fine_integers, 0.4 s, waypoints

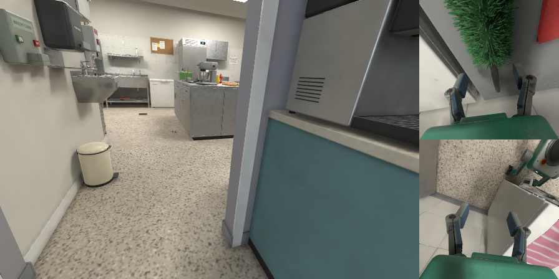R 391 -388 950, -1 -1 -100, -20 98 0, 73. L 640 530 922, 20 0 -98, 4 100 0, 84. Base. Camera -1717 4614 1046, -30 -89 -34, -95 30 5
39089,-38795,95015,3069,-31171,71,7292,63977,53029,92205,566,29384,-6,8436,0,0,0

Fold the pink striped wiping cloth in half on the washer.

44454,-33057,92159,7628,-30485,13,5643,64477,45693,93124,4081,29324,-9,7177,1,-9,0
